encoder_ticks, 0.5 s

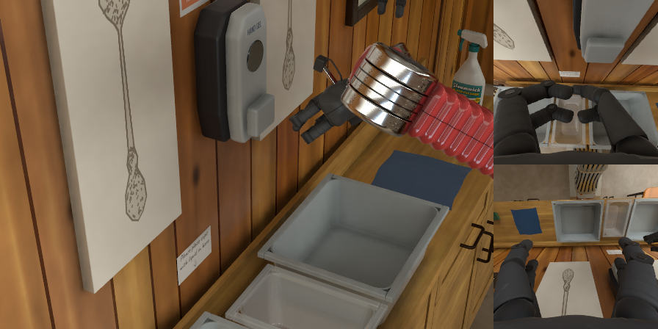R joints 145 29 -116 86 -44 98 140, 445 -157 1548, 0 0 -100, 0 100 0, 126, tips 18 -74 147, 18 74 147, -18 74 147, -18 -74 147. L joints 132 36 -123 129 -119 67 10, 526 142 1378, 75 2 -66, 2 -100 -1, 0, tips 0 0 146, 18 -12 108, -18 -11 108, -18 11 108. Torso joints 692. Camera -64 1363 2141, 42 -73 -53, -87 -49 -1
3693,2373,726,3026,1543,3166,3636,126,18,-74,147,18,74,147,-18,74,147,-18,-74,147,3551,2460,653,3511,696,2811,2167,0,0,0,146,18,-12,108,-18,-11,108,-18,11,108,692

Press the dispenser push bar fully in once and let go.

3692,2373,726,3026,1543,3166,3635,126,18,-74,147,18,74,147,-18,74,147,-18,-74,147,3502,2414,645,3511,561,2846,2262,0,0,1,146,18,-12,109,-18,-11,109,-18,12,108,692
